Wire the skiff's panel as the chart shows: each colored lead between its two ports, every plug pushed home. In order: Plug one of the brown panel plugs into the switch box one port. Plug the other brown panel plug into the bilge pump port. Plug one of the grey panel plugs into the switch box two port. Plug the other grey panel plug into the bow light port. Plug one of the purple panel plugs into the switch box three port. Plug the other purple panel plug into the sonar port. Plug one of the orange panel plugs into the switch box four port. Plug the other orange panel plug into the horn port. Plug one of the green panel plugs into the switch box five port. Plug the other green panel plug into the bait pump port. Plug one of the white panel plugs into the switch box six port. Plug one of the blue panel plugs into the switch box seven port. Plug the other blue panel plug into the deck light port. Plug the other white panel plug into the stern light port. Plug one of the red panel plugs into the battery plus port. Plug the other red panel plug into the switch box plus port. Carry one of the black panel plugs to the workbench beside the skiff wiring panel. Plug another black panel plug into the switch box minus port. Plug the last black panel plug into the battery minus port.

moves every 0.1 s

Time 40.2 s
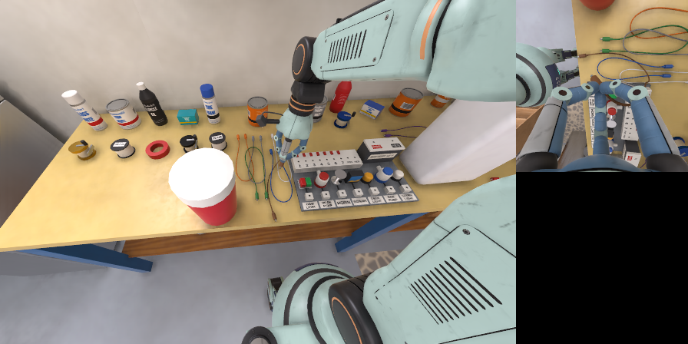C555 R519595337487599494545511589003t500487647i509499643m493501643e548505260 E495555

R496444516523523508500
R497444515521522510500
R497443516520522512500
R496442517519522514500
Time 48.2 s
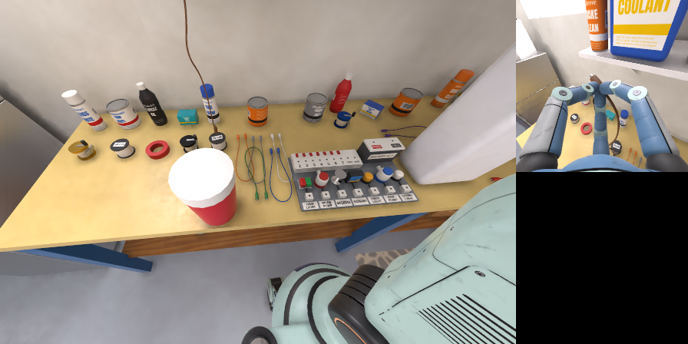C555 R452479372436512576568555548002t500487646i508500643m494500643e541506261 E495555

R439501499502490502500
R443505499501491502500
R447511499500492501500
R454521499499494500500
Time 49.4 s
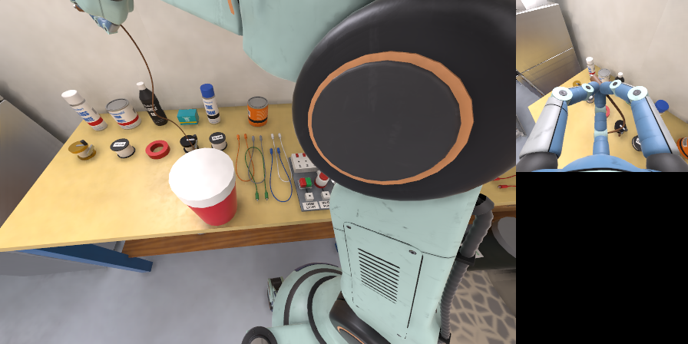C555 R414525372427537558568551553002t500487646i508500643m494500643e522514276 E495555

R536540500504495482500
R546534499508492480500
R553531499511489477500
R556529498513486475500
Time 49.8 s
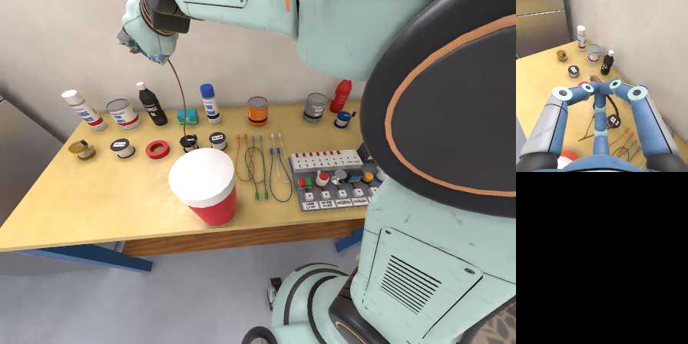C555 R433541372434550556572523565002t500487646i508500643m494500643e532510271 E495555

R557528498515484474500
R557528499515483475500
R558529499515482475500
R559530499515481475500
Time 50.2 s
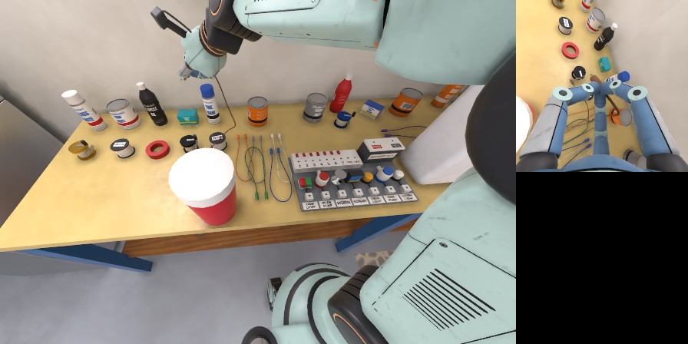C555 R458554371441561553554481582002t500487646i508500643m494500643e541506264 E495555

R561530498514481476500
R560530498513481477500
R560531499513481477500
R561531499513481478500
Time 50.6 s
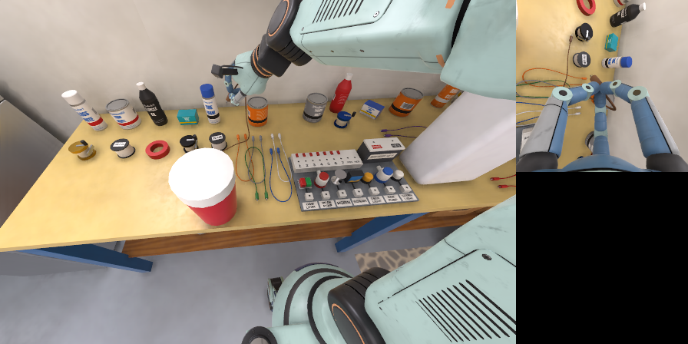C555 R485568370449569551517450585002t500487646i508500643m494500643e547505258 E495555

R561530499512481479500
R561531499511481480500
R560532499511481481500
R559534499510480482500
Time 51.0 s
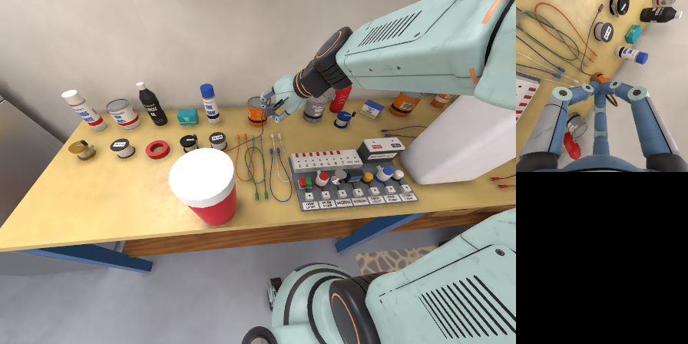C555 R512582369455574550478436573002t500487646i508500643m494500643e549504257 E495555

R556537499509480483500
R552542500507482485500
R546545500504484488500
R538547500501487491500
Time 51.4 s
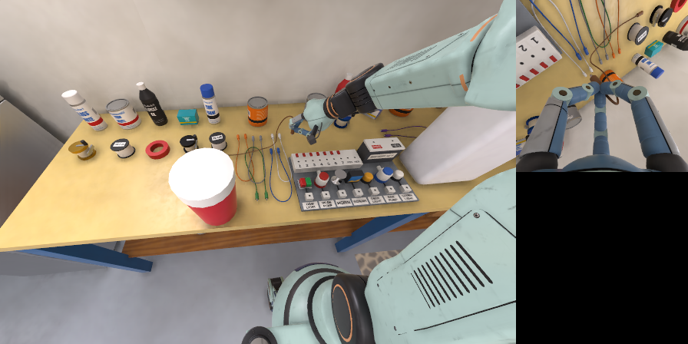C555 R534599368457578546446437556002t500487646i508500643m494500643e552506265 E495555

R528547500499490493500
R519542501497494496500
R513534500496497498500
R507523500496499499500
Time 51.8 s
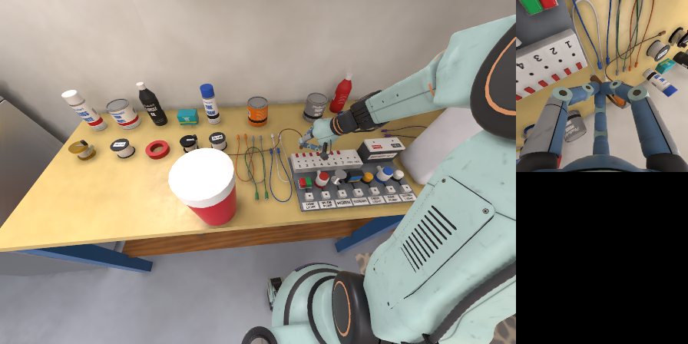C555 R544618368457582539436443551002t500487646i508500643m494500643e556511278 E495555

R502515500497500500500
R500508500498501500500
hold
hold
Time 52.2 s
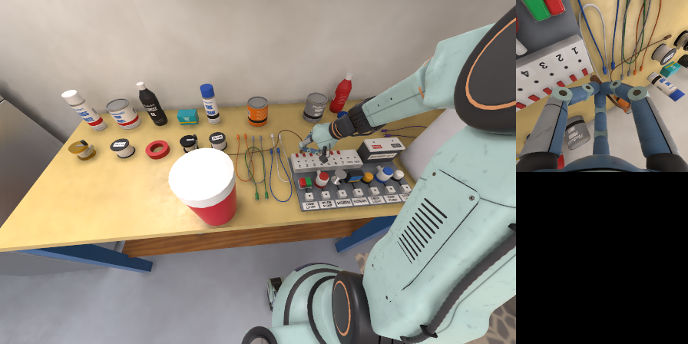C555 R544622368458583536437444554002t500487646i508500643m494500643e557512282 E495555

hold
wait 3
R500505500501500501500
R501510500502500503500
R502517500504500505500
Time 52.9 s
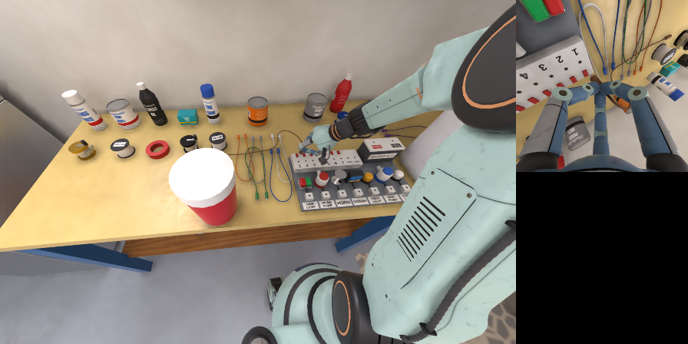C555 R545624368456582537438442553002t500487646i508500643m494500643e558513283 E495555

R503521500505500506500
R503519500504500505500
R502513500503500503500
R501506500
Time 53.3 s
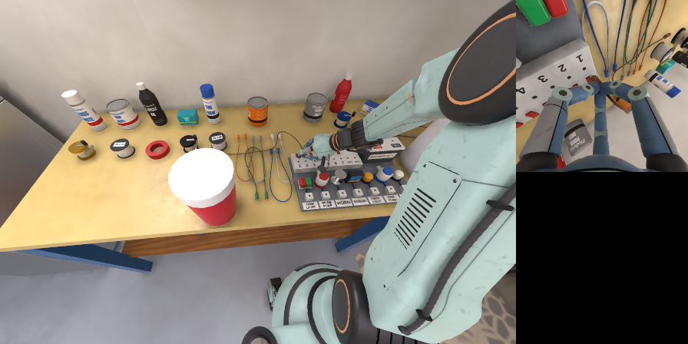C555 R545631368450576542442435549002t500487646i508500643m494500643e561516289 E495555

R501502500
hold
hold
hold
R501505497
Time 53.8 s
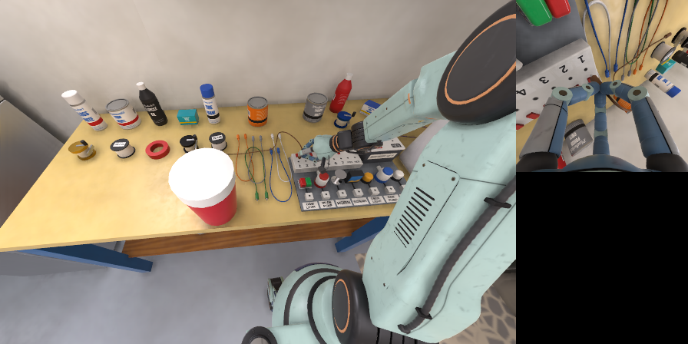C555 R546632369450576542442435549002t500487646i508500643m494500643e561517289 E495555

R501509495
R501508497
R501505500
R500504502
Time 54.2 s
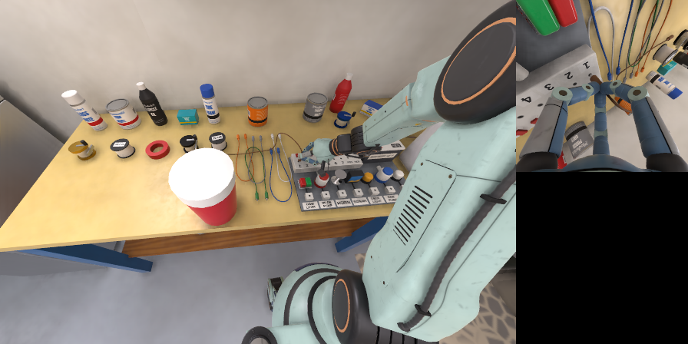C555 R546635367450576542442435549002t500487646i508500643m494500643e562518291 E495555

R499504502
R499503502
R499503502
R500504501t500496501
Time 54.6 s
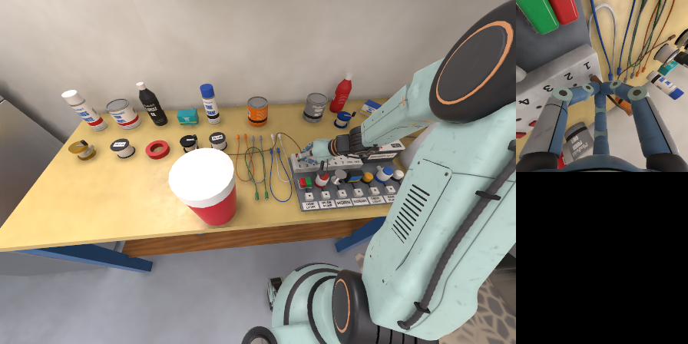C555 R546636368450576542442435549002t500488646i508500643m494501643e562519293 E495555

R500505499t500493501
R500505499t500491501
Rt500494501
Rt500501500
